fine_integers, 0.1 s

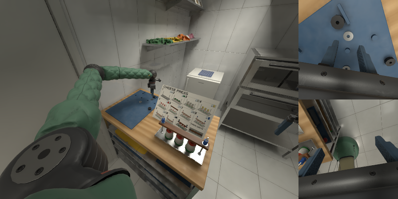R 670 -213 1200, 0 0 -100, 0 -100 0, 110. L 826 652 988, -1 -1 -100, -61 -79 1, 41. Base. Head 42 34. Camera 131 62 1540, 61 55 -57, 67 -74 -1
67036,-21319,119984,31412,-16,-39,11000,82645,65194,98840,29646,-10112,-46,4098,0,0,0,7328,5971

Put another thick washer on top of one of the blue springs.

66986,-21326,120013,31420,-17,-32,11000,82624,65162,96303,29682,-10152,15,4098,7,0,0,7327,5971
